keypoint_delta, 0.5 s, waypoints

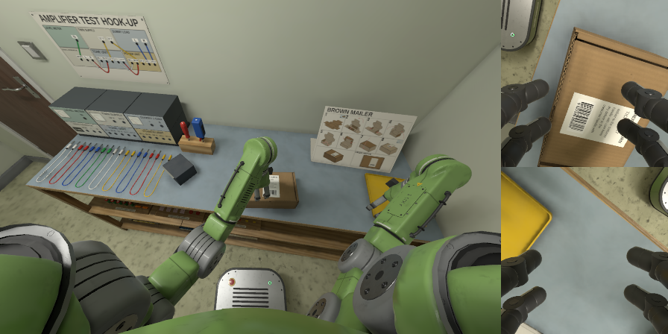R 495 612 257, 5 100 6, -86 8 -50, 70, tips 18 -43 145, 18 43 145, -18 43 145, -18 -43 145. L 30 614 337, 1 99 10, -26 -9 96, 60, tips 18 38 147, 18 -38 147, -18 -38 147, -18 38 146. Base. Camera 783, 0 81 58, 100 0 0

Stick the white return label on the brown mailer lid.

R500500500505500503497501499t500500500i500500500m500500500r500500500 L408479443481495507515503522t500500500i500500500m500501500r500500500 B500500500
